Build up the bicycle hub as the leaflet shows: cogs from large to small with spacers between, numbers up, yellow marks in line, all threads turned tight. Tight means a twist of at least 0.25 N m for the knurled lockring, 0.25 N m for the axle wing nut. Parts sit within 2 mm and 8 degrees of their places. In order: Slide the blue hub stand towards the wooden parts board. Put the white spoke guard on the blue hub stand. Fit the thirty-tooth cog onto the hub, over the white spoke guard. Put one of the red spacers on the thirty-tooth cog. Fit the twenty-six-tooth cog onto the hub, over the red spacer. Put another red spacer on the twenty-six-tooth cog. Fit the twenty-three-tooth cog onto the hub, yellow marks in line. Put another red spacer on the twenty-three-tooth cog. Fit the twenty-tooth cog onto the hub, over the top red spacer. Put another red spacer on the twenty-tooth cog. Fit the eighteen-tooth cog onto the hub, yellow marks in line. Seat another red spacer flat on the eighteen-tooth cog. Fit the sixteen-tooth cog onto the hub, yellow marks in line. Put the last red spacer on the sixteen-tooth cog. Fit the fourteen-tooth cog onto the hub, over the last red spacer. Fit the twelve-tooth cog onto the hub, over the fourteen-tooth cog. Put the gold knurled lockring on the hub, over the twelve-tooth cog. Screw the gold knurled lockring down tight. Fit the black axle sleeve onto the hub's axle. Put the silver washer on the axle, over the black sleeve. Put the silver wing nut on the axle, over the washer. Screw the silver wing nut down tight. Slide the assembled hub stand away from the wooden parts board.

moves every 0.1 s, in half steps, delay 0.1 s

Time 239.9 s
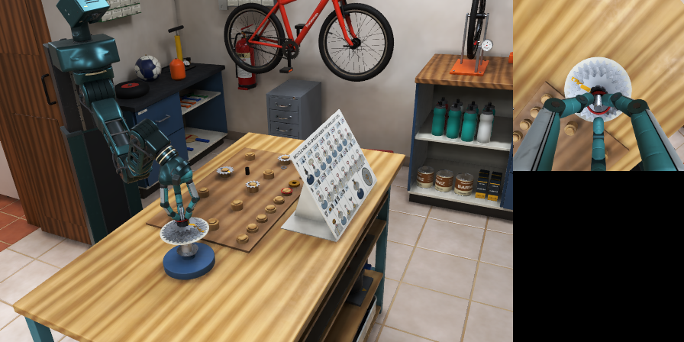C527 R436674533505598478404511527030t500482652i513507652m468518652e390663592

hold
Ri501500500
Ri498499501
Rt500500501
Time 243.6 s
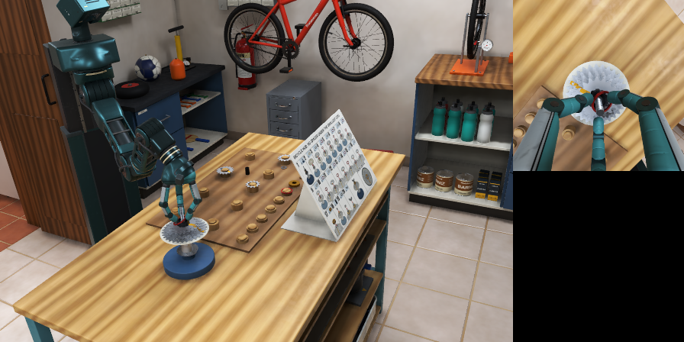C527 R437674532500597475404507528037t500482652i522513652m468518652e393662593

hold
hold
hold
hold
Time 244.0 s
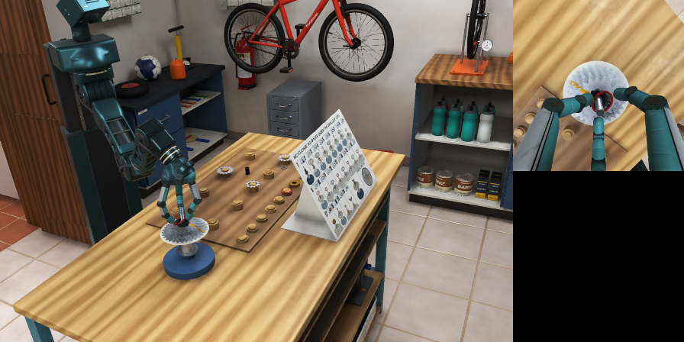C527 R437674532500597475404507528044t500482652i531518653m468518652e393662593

R500500500503500496500
R497502499504498491500
R496502497509496486500
R496502497511496483500
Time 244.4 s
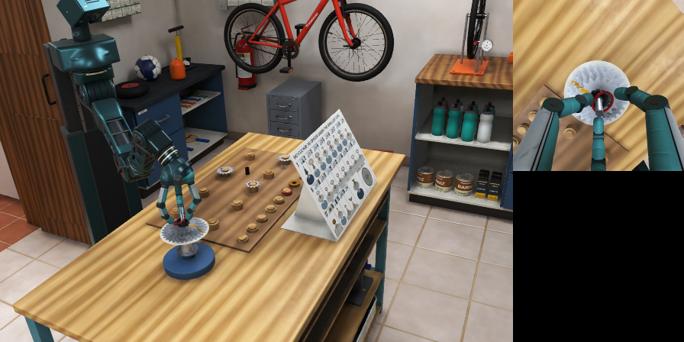C527 R437674532504597477404510527044t500482652i532518653m468518652e391663592

R496500497514496479500
R496502497514496479500
R496502497512496480500
R496504497511496483500
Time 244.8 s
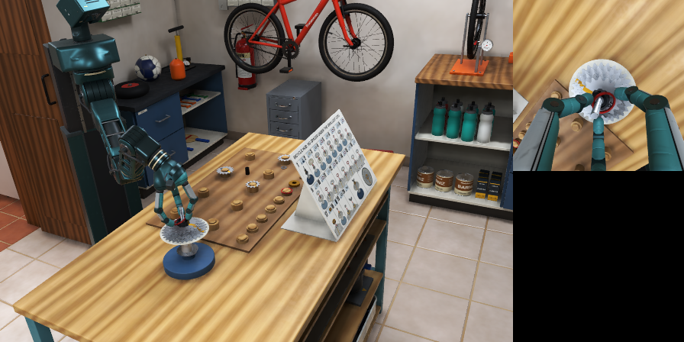C527 R436674531519597487406522526044t500482652i532518653m468518652e386663589

R499502498508498489500
R500500500505498493500
R500500500
hold
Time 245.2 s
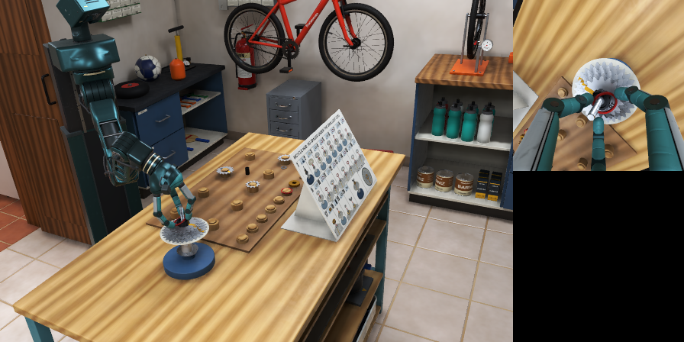C527 R436675531527596493407528525044t500482652i532518653m468518652e383664588

hold
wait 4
R501496502501498502500t500490500i493496500m507496500
R503492501500494504500
R502490499501490511500
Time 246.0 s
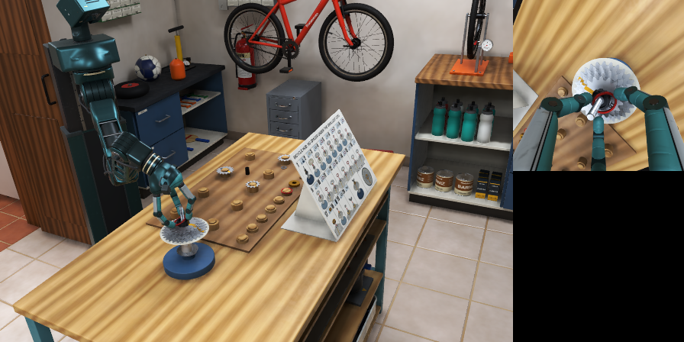C527 R436674531526596493407527525043t500477652i529517653m471517653e383663588

R502490499503486514500m503498500
R504492498503486514500
R502494499502486512500
R500498500501490511500
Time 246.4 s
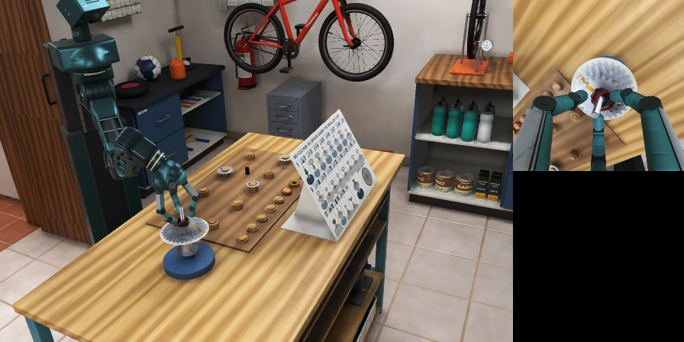C527 R437673531517598497403517516040t500472652i525514653m475514653e385657585

R501498497
R499500498501498502500
hold
R500500500
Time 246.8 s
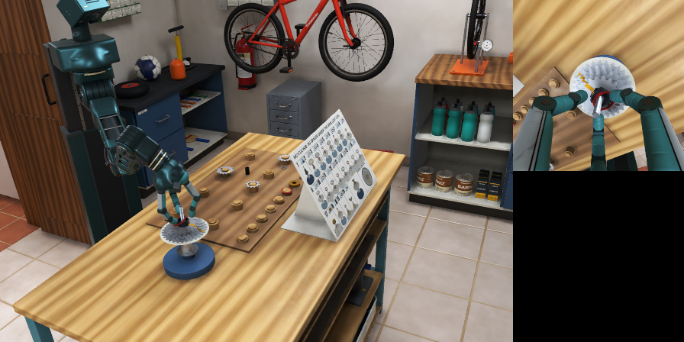C527 R437672531514599499402514512040t500472652i525514653m475514653e387653584

hold
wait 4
R493500499
R487500500
R487502500
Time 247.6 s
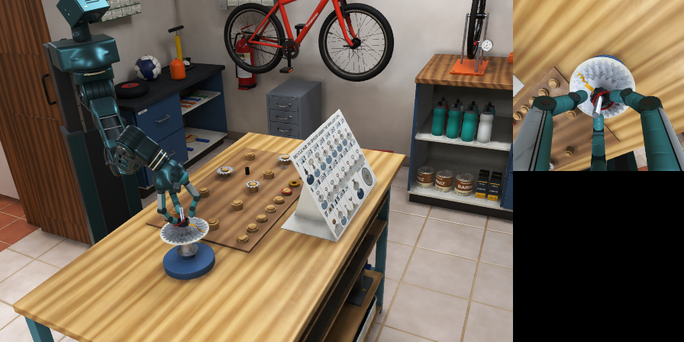C527 R436672531514599499402514512040t500472652i525514653m475514653e386653584

R489502501
R492504502
R496506502
R498506501
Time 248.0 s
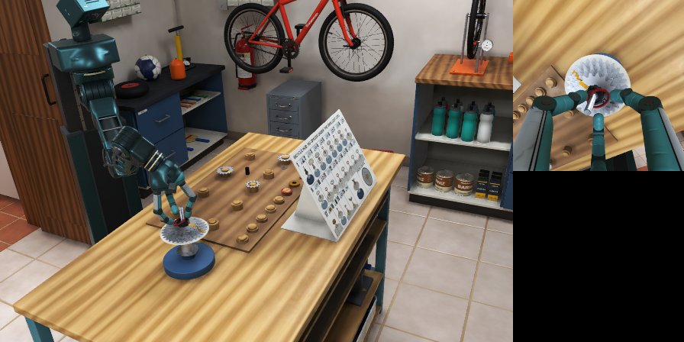C527 R434673531514599498402514512040t500472652i525514653m475514653e385655584

R500504500
R500504500
R500504500
hold
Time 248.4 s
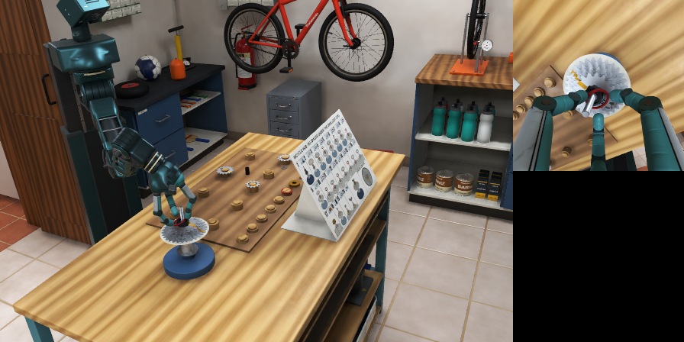C527 R433674531514599499402514512040t500472652i525514653m475514653e385655584

R500502500
hold
hold
hold
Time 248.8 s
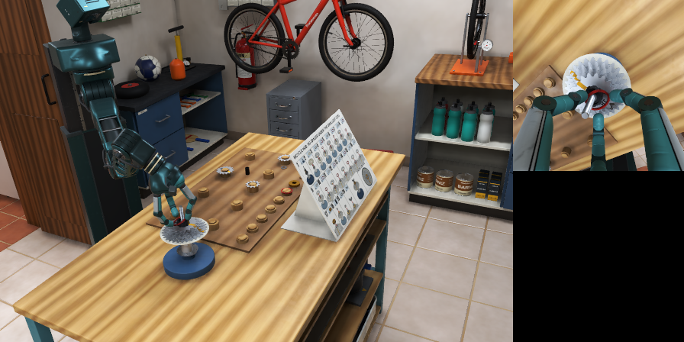C527 R433675531514599499402514512040t500472652i525514653m475514653e385656584

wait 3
R500496500
R502492499
R504492500500506500500
R503492501499512498500
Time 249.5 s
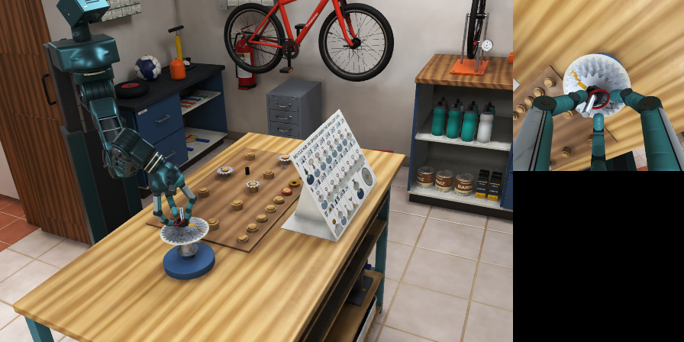C527 R434674531514599498402514512040t500472652i525514653m475514653e385655584

R500496500499510498500
R500498500
hold
hold
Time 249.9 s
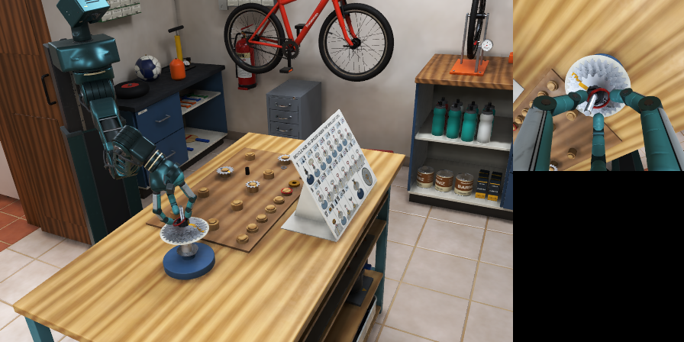C527 R434673531514599497403515518040t500472652i525514653m475514653e385656585

R502500499499514498500t500501500i498499500m502499500
R502500499499528498500t500505498i493496497m507496497
R500500500499534498500t500501500i498499499m502499499
R498500501498536496500t500505498i493496497m507496497
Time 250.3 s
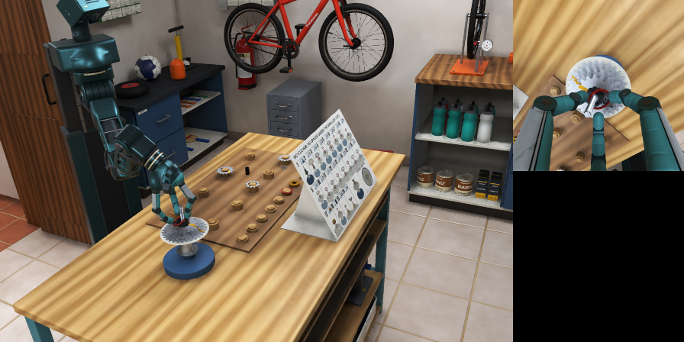C527 R434673531515599495406516531033t500475651i521512651m479512651e386658586

R496502502498536496500t500499501i502501501m498501501
R497502504498534496500t500501500i498499500m502499500
R497502504498530496500t500498501i504502502m496502502
R497504504499526498500t500499501
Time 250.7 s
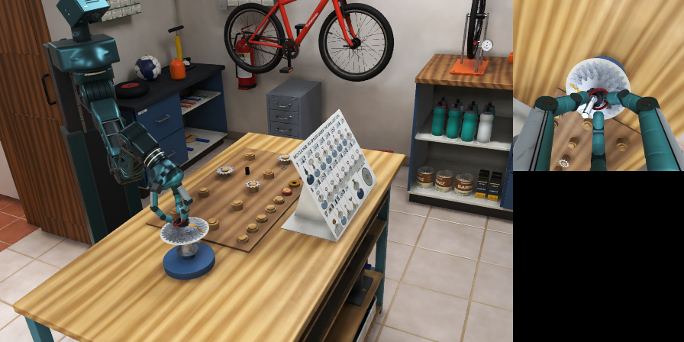C527 R434673531516598490418519554030t500475652i520511651m480511651e387663589

R497502504497520499500
R497502504497514499500
hold
R500500500500502500500
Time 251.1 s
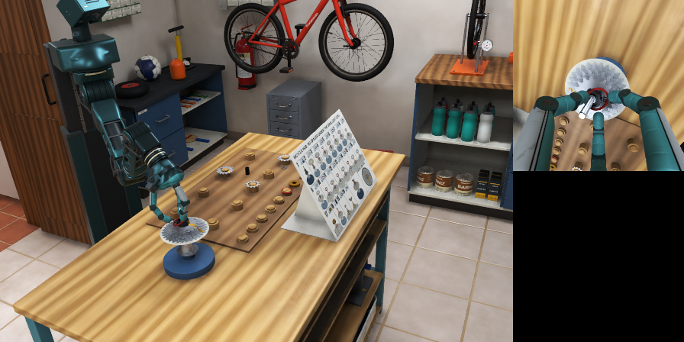C527 R433673531516598487426521564035t500474653i522513652m478513652e387666592

hold
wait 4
R498502501
R498506501
hold
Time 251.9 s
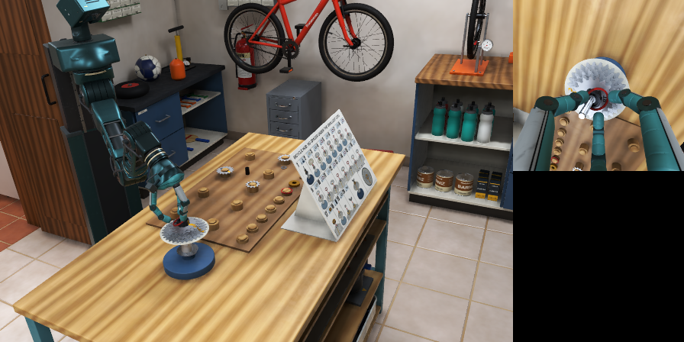C527 R433674532516598486426521564035t500474653i522513652m478513652e387666592

R500504500
R500504500
R500504500
R500502500
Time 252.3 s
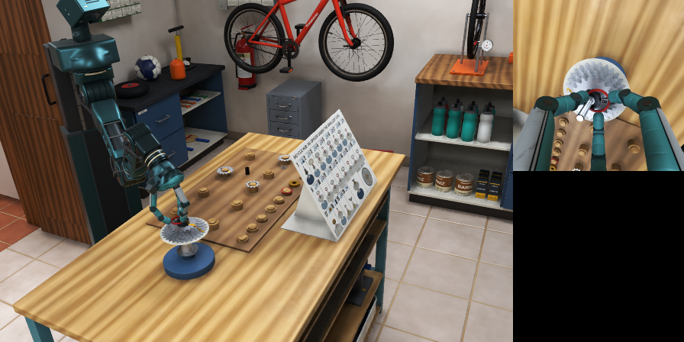C527 R433675532516598486426521564035t500474653i523513652m478513652e387667593

R500502500
hold
R500502500
hold
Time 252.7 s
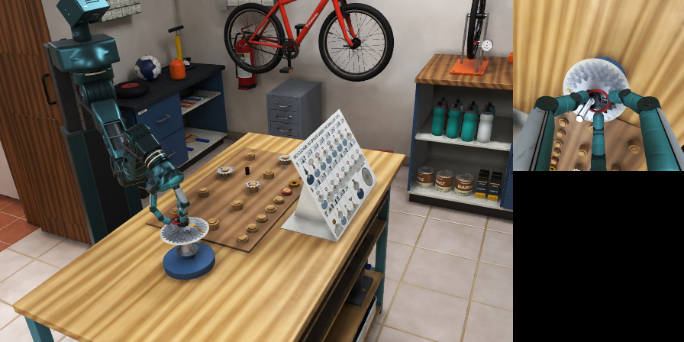C527 R433675532516598486426521564035t500474653i523513652m478513652e387667593

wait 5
R503500501
R504500500
R506500499
R506502499
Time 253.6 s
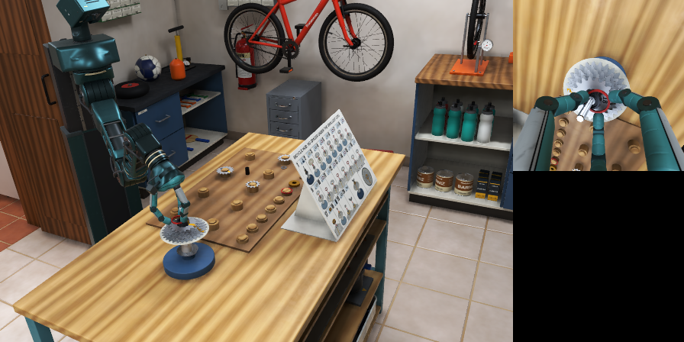C527 R433675532516598486426521564035t500474653i523513652m478513652e387667593

R506502499
R504500500
R506500499i499500500
R506502499
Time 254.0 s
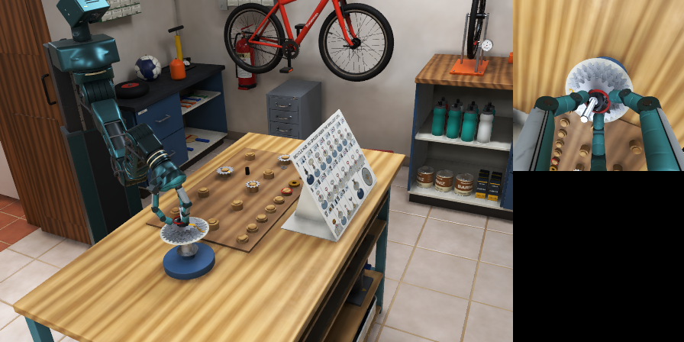C527 R434675531516598486426521564036t500474653i523513652m478513652e388667593

R504500500
R503500501
hold
hold
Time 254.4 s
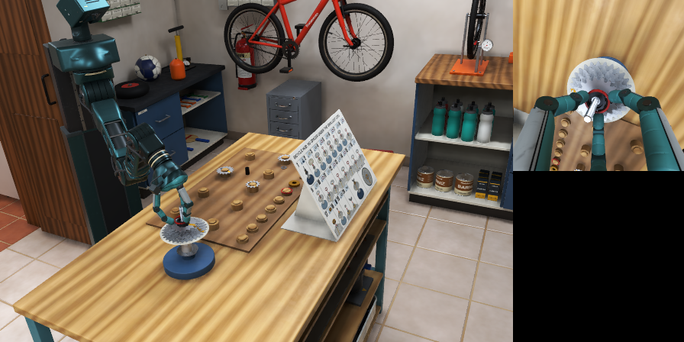C527 R435675531516598486426521564036t500474653i523513652m478513652e388666593

hold
hold
Rt500499499
hold
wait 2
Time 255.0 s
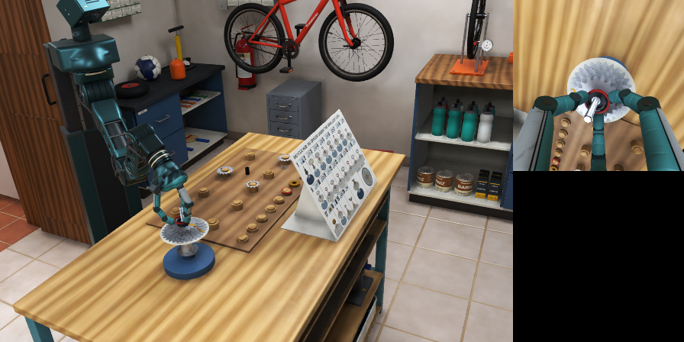C527 R435675531516598486426521564036t500473652i523513652m478513652e388666593

Rt500501500i497498499m503498499
R502500499t500505499i492496497m507496497
Rt500508498i489494496m511494496
R504500500t500499501i503502501m497502501
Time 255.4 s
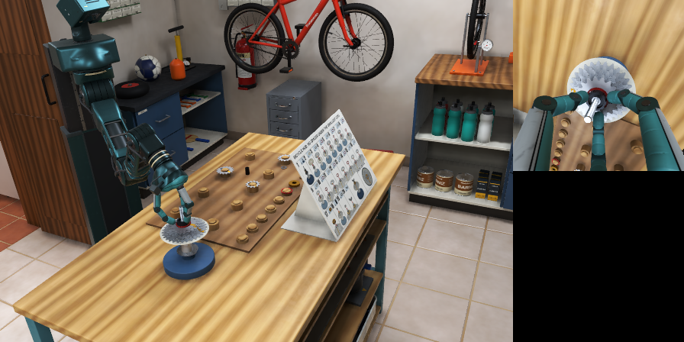C527 R436675531516598487426521564031t500475651i520511652m480511651e388666593

hold
Ri508505503m493504503
Ri504502501m497502501
Ri501501500
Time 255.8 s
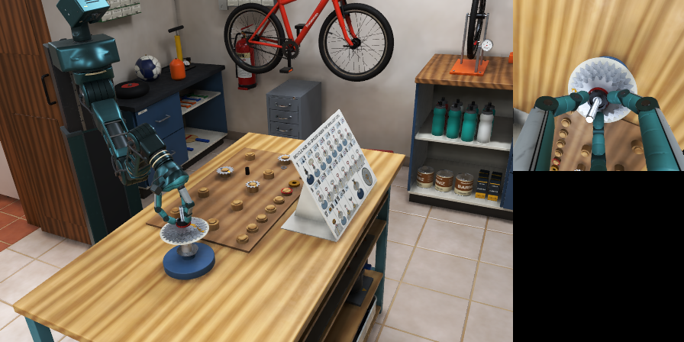C527 R436675531515598486426521564034t500474652i522513652m478513652e389666593

hold
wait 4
R500494500505498504500t500494500i505503500m495503500
R502486499506496508500t500489500i510506500m490506500
R505478497509494513500t500484500i514508500m486508500
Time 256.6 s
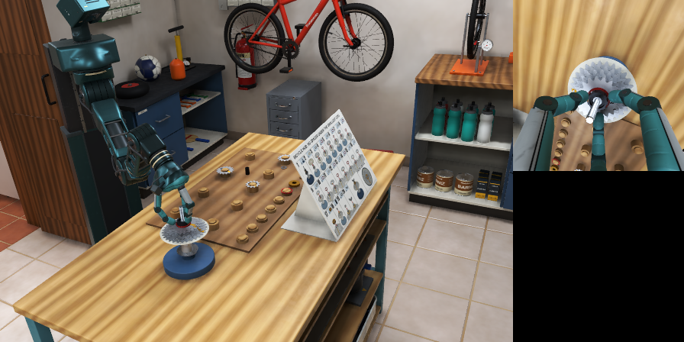C527 R436675531514598488426519564038t500473652i524514652m476514653e389665592

R506474494513494516500t500484500i514508500m486508500
R506470494513494516500
R504468495513494516500
R501462497507496510500
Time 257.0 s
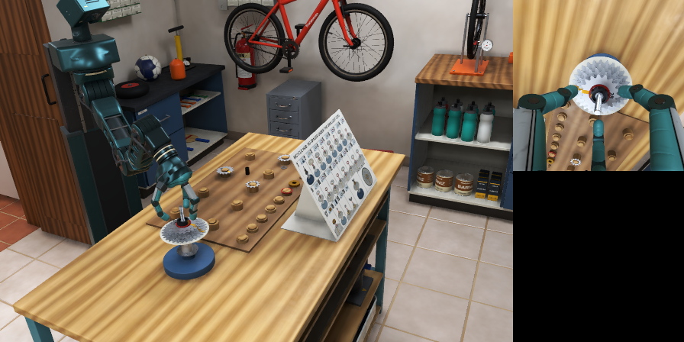C527 R437670531504600497421505562074t500454653i539522652m461522653e393654588

R502456504502496504500
R519458526500490500500
R540464549500484500500
R552488568500478500500
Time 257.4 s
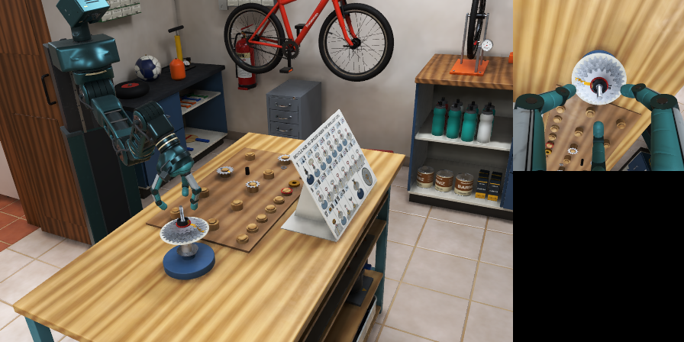C527 R438661533500600500418500558077t500453652i541523652m459523653e396645586

R556514575500476500500
R549540571500476500500
R541556564500478500500
R532566556502482499500
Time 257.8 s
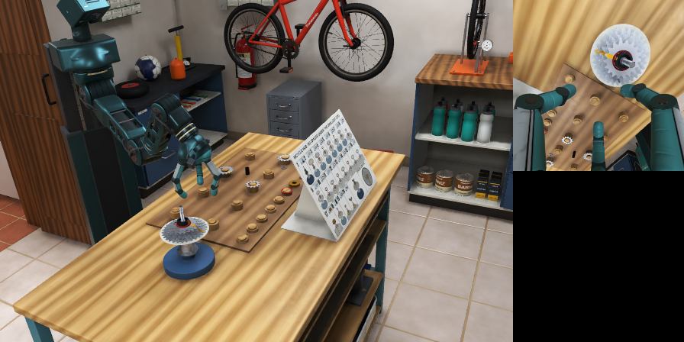C527 R449661546500600500411500545078t500453652i541523652m459523653e403650593

R524566546502486499500
R516552530500490500500
R509532518500494500500
R505514509
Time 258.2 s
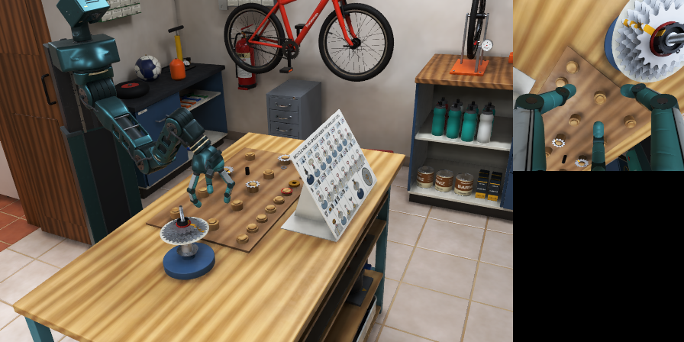C527 R455676557500600500405500533078t500453652i541523652m459523653e404661600

hold
hold
hold
B494500495
B483500486
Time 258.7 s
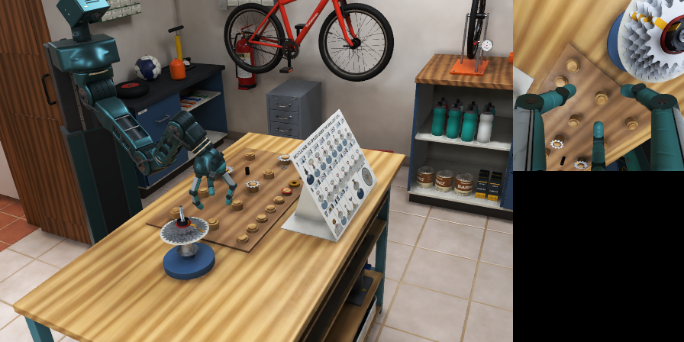C527 R456678559500600500405500532078t500453652i541523652m459523653e404662601

B471501475
R491494505 B460501466
B451502459
B443502453
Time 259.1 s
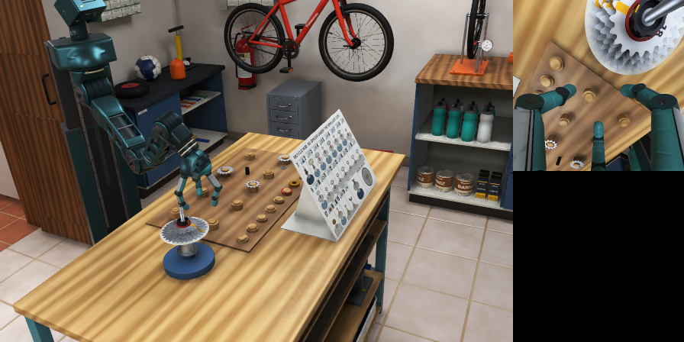C527 R446678559500600500407500537078t500453652i541523652m459523653e393662607

B438503448
B435503445
R498498501 B435503445
B436503447
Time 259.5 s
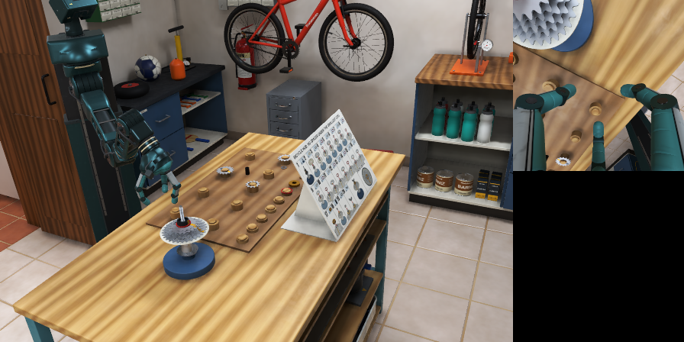C527 R411678569500600500414500552078t500453652i541523652m459523653e370662622

B440503450
B447503456
R504502498 B455502463
B465501473
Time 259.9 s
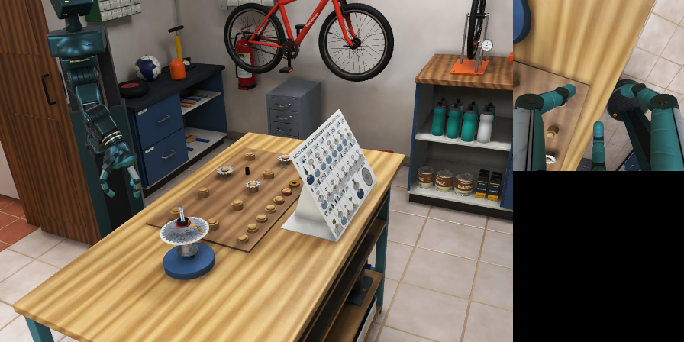C527 R385677581500600500422500563078t500453652i541523652m459523653e349662641

B477501482
B489501491
R504504495 B497501502
B500501514
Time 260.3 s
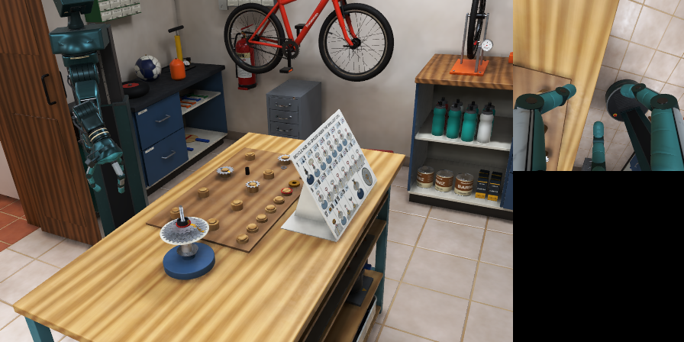C527 R371677590500600500427500569078t500453652i541523652m459523653e342662650

B501501526
R503498502 B500501538
B500501550
R503500503 B500501559
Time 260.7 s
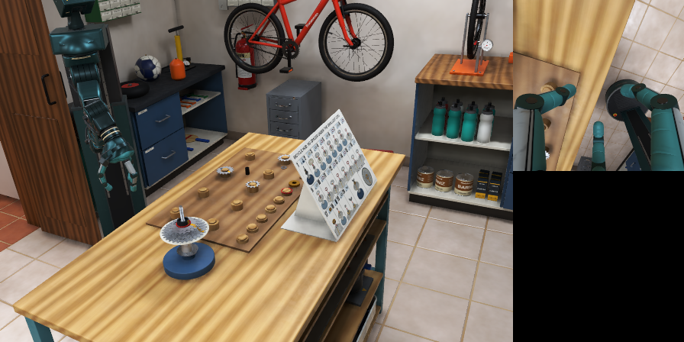C527 R382678594500600500423500563078t500453652i541523652m459523653e349662652

B500501566
B500501572
B500501576
R500498503 B500501577
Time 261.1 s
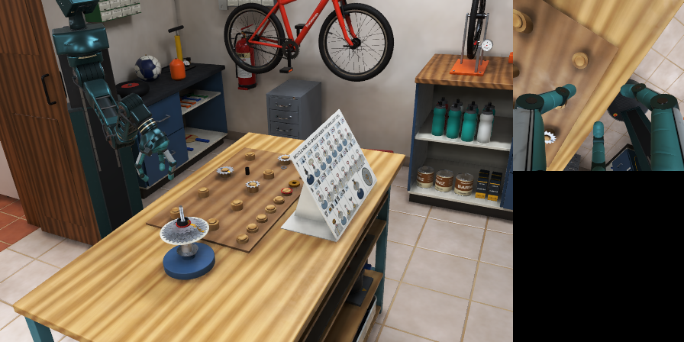C527 R410678610500600500412500547078t500453652i541523652m459523653e365662661

B499501577
B499501574
B500501568
B500501561
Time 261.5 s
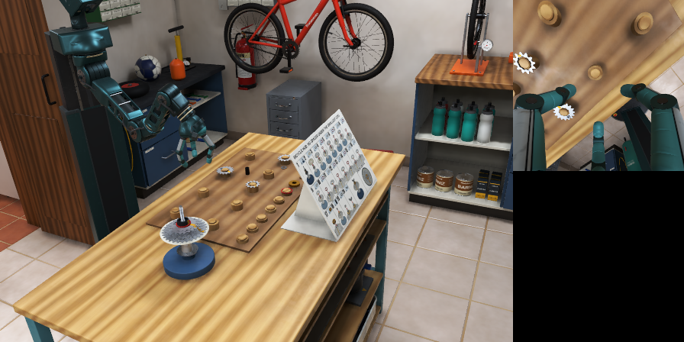C527 R437678635500600500403500526078t500453652i541523652m459523653e382662674

B499501552
R499500498 B499501542
B499501531
R497500497 B500501518
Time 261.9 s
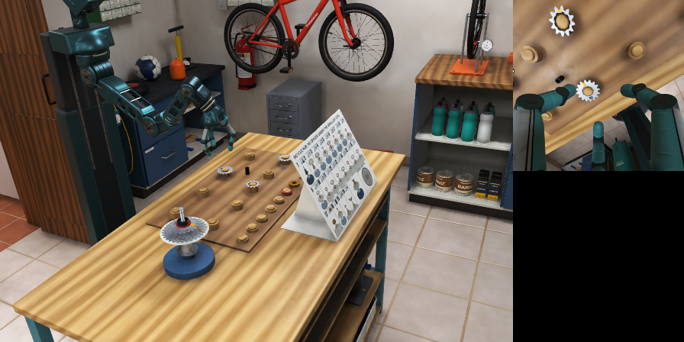C527 R453678656500600500400500510078t500453652i541523652m459523653e392662686

hold
R499500496
hold
hold
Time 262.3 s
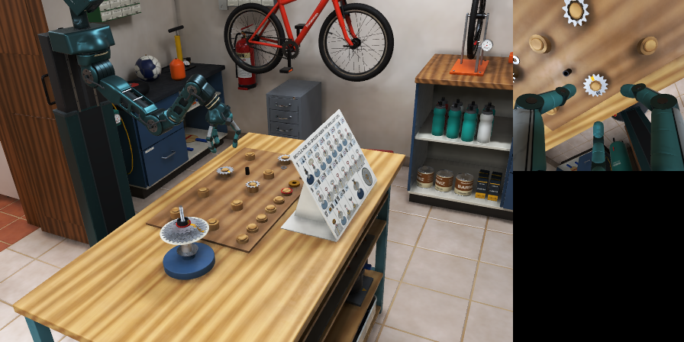C527 R455678660500600500400500506078t500453652i541523652m459523653e394662688

hold
hold
R501518504 B500500500
R500540510500502500500
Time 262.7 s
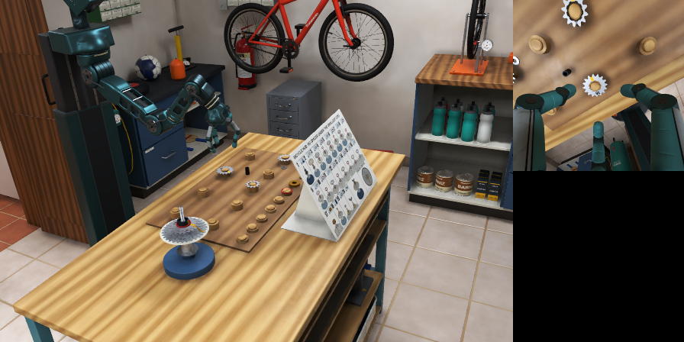C527 R455678660500600500400500507078t500453652i541523652m459523653e394662688

R500564518500504500500
R499578523500506500500
R500574518
R500558510
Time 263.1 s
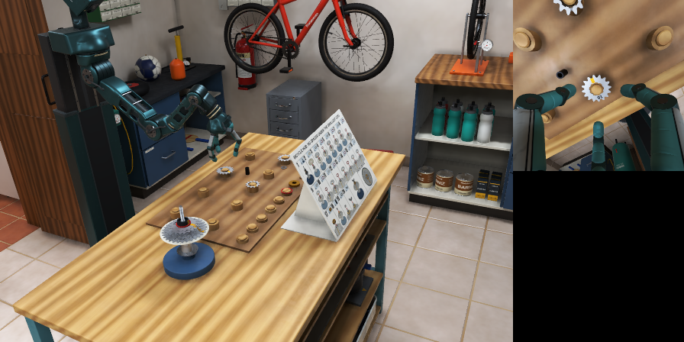C527 R455690664500600500400500509078t500453652i541523652m459523653e390670692

R499534502
hold
R500500500
hold
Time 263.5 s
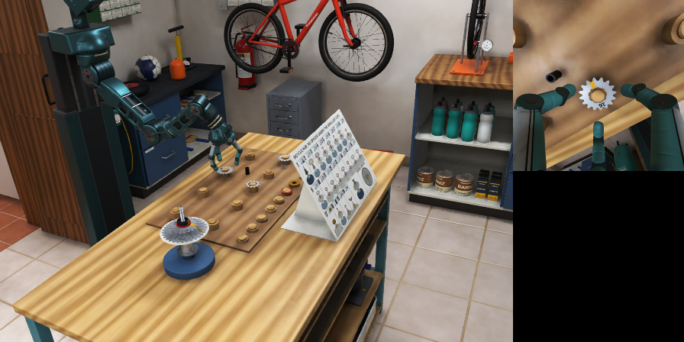C527 R455698665500600500400500510078t500453652i541523652m459523653e388674694

hold
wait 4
R500516500500504500500
R502532500500506500500
R502538501500504500500
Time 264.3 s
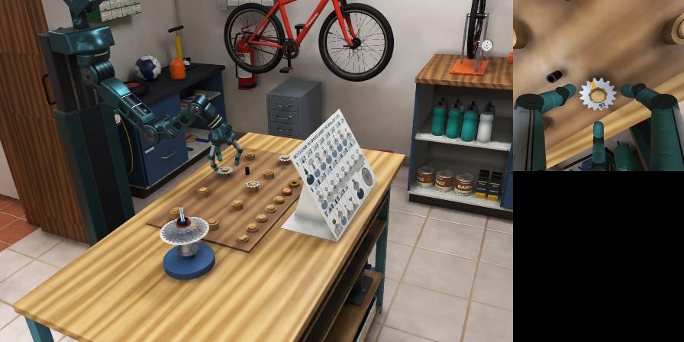C527 R455699665500600500401500511078t500453652i541523652m459523653e387674695

R500530500
R498518500
hold
hold
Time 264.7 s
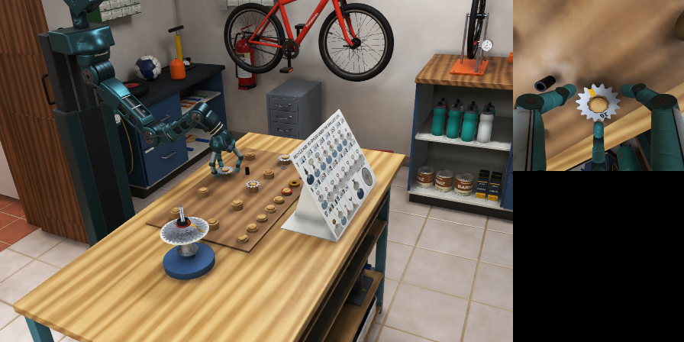C527 R455706665500600500401500513078t500453652i541523652m459523653e386677696

hold
Rt500506500i495497500m505497500
R500500500500498500500t500511500i491495500m509495500
Rt500504499i495497499m505497499
R500500500500498500500t500501500i499500500m501499500
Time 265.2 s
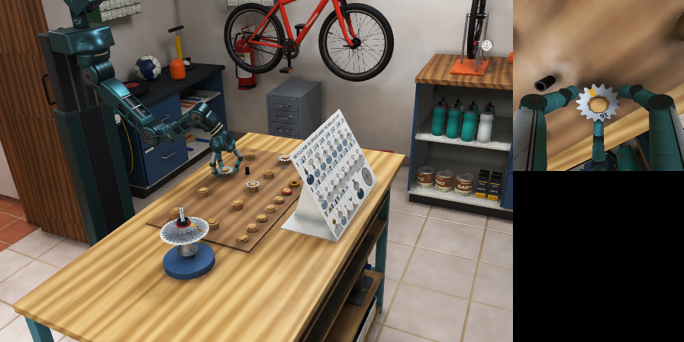C527 R455706665500600500401500512069t500458653i537521652m463521653e385677696

R500500500500498500500t500502499i498499499m503498499
Rt500506499i495497499m506497499
hold
R500498500
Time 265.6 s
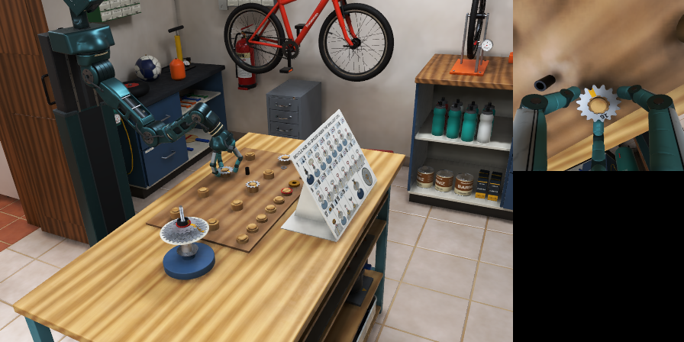C527 R455706665500600500401500511063t500461652i535520652m465520652e385677696

Rt500503500
hold
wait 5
R501496498
R501490498
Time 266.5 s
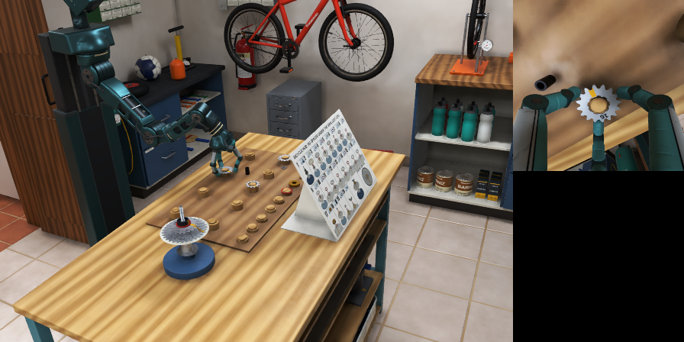C527 R455706665500600500401500511063t500460652i535520652m465520652e386677696

R502478500
R504458501500494500500
R509440502500488500500
R514438505500478500500
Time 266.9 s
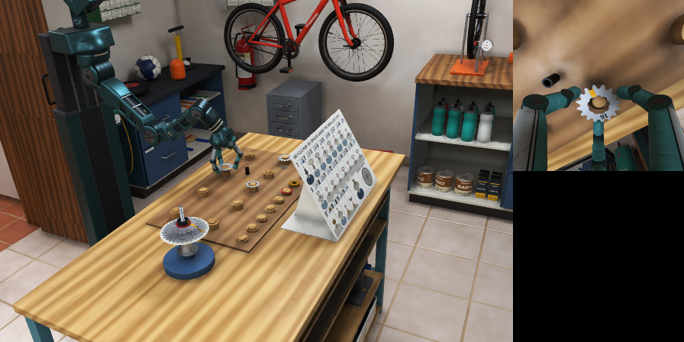C527 R456701665500600500400500509063t500460652i535520652m465520652e387674695

R520446508500470500500
R523452509500466500500
R523456509500466500500
R520458508502466500500
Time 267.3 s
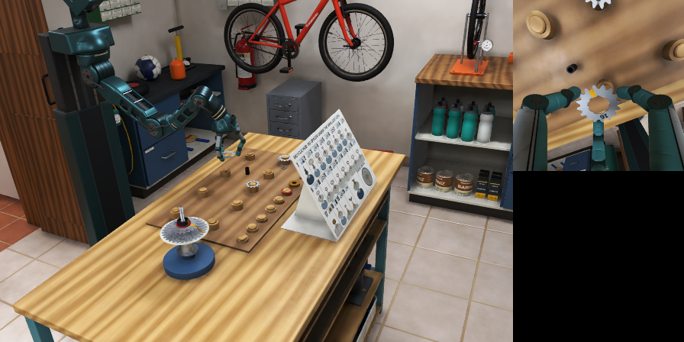C527 R460689666500600500401500489063t500460652i535520652m465520652e393666692

R520458508502466500500
R518456506500466500500
R516456506500464500500
R514456507500464500500
